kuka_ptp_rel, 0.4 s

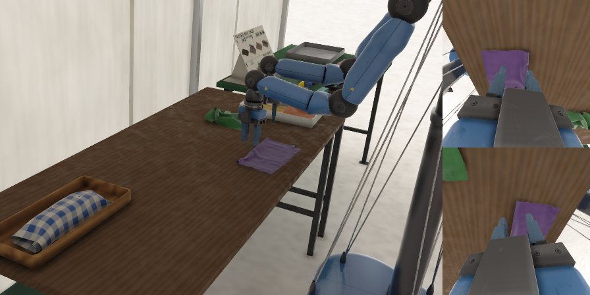R joints -18 25 70 1 -99 92, 547 -64 899, -7 -1 -100, -96 -28 7, 42. L joints -4 16 83 -1 -101 75, 530 186 899, -3 2 -100, 95 -32 -3, 42. Torso joints 781. Base. Camera -20 1900 1632, 33 -86 -40, -92 -39 7

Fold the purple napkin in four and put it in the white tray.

R: PTP_REL {A1 -0.84, A2 -3.00, A3 7.72, A4 -0.66, A5 -0.89, A6 -10.84}
L: PTP_REL {A1 -0.65, A2 -9.96, A3 15.98, A4 0.13, A5 -0.95, A6 -10.40}
